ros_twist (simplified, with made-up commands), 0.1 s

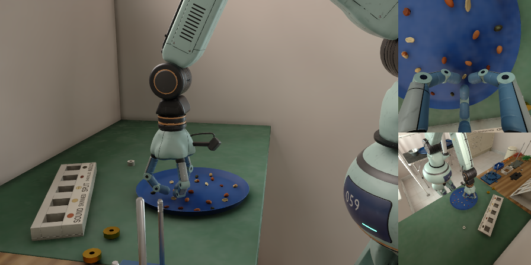R 425 -152 18, 0 1 -100, 69 72 0, 16, tips 0 -16 132, 14 8 133, -14 8 133. Base. Camera 523 631 363, -19 -95 -25, -98 20 0

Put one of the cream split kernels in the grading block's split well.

twist: {linear: {x: 0.000, y: 0.001, z: -0.039}, angular: {x: 0.00, y: 0.00, z: 0.00}}
gripper: {position: 0.016}
thumb: {thumb_x: 0.000, thumb_y: 0.000, thumb_z: 0.000}
index: {index_x: 0.000, index_y: 0.000, index_z: 0.000}
middle: {middle_x: 0.000, middle_y: 0.000, middle_z: 0.000}
cmd_vel: {linear: {x: 0.000, y: 0.000}, angular: {z: 0.00}}
